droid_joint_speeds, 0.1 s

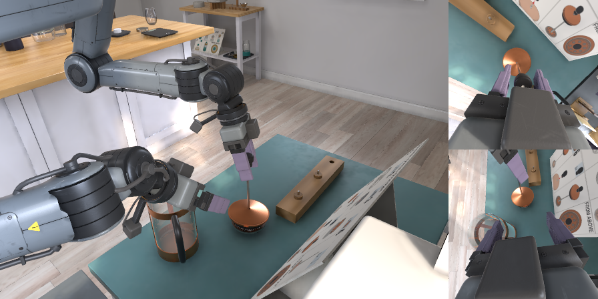R joints 1 29 -50 116 -37 -39 25, 276 55 214, 18 68 -71, 97 -26 0, 94. L joints -29 -2 0 124 -12 -79 17, 321 214 181, 27 -6 -96, 11 -99 9, 50. Torso joints 649. Base. Camera 528 -390 636, -34 77 -53, 93 37 -6

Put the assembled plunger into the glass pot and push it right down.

[-0.01, 0.01, 0.00, 0.00, 0.00, 0.00, 0.00, 0.00, -0.52, 0.02, 0.24, 0.14, -0.50, 1.41, -0.26, 0.47, 0.000, 0.000, 0.000, 0.00]
